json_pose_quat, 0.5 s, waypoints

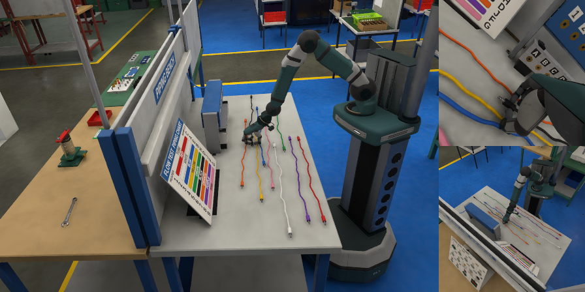R 517 -243 -2, 0 0 -100, 87 -50 0, 8, tips 17 27 106, 18 57 108, 6 43 75. Base. Camera 1118 1064 964, -25 -79 -55, -93 36 -9
{"arm": {"position": [0.517, -0.243, -0.002], "rotation": [0.001, -0.865, -0.501, -0.001], "gripper": 0.008, "thumb": [0.017, 0.027, 0.106], "index": [0.018, 0.057, 0.108], "middle": [0.006, 0.043, 0.075]}, "base": [0.000, 0.000, 0.000]}

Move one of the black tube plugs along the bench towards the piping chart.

{"arm": {"position": [0.515, -0.242, -0.006], "rotation": [0.003, -0.866, -0.500, 0.001], "gripper": 0.006, "thumb": [0.017, 0.025, 0.107], "index": [0.019, 0.051, 0.108]}}
